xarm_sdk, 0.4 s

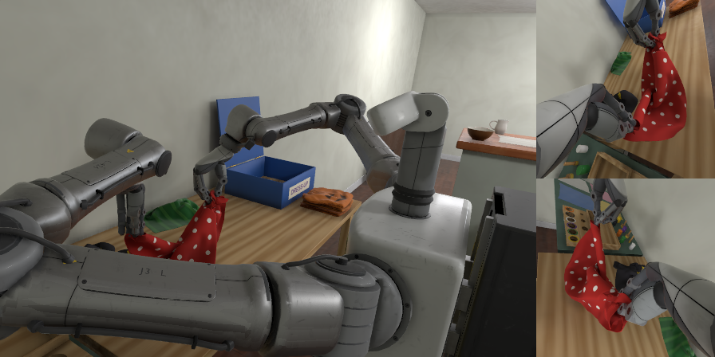R 579 -120 1056, -8 -7 -99, 71 69 -11, 1, tips 17 43 133, 26 59 136, 5 60 137, -11 52 132. L 585 141 1054, -8 8 -99, -68 73 11, 0, tips 18 -48 133, 27 -55 136, 5 -50 135, -11 -52 131. Base. Camera -12 620 1426, 47 -83 -31, -86 -51 7
right.set_servo_cartesian([579.3, -120.3, 1055.8, -173.6, -0.3, 134.2])
right.set_gripper_position(5)
right.move_thumb(17.3, 42.6, 133.2)
right.move_index(26.3, 58.6, 135.7)
right.move_middle(4.7, 60.2, 137.0)
right.move_ring(-11.0, 52.2, 131.6)
left.set_servo_cartesian([585.4, 140.8, 1054.4, 173.7, -0.2, -136.9])
left.set_gripper_position(0)
left.move_thumb(18.2, -48.3, 133.3)
left.move_index(27.3, -55.4, 136.1)
left.move_middle(5.3, -50.2, 135.1)
left.move_ring(-11.1, -51.5, 131.2)
base.move(0.0, 0.0, 0.0)

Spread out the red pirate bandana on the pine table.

right.set_servo_cartesian([588.5, -121.9, 1111.7, -172.2, -0.3, 135.5])
right.set_gripper_position(0)
right.move_thumb(22.4, 81.9, 111.1)
right.move_index(19.4, 33.6, 122.9)
right.move_middle(5.4, 43.3, 128.4)
right.move_ring(-11.7, 52.6, 131.6)
left.set_servo_cartesian([585.7, 139.8, 1112.6, 172.0, -0.3, -134.6])
left.move_thumb(23.1, -85.5, 110.6)
left.move_index(17.2, -27.9, 121.6)
left.move_middle(5.4, -38.3, 127.7)
left.move_ring(-11.1, -51.9, 131.3)
base.move(0.0, -0.1, 0.0)
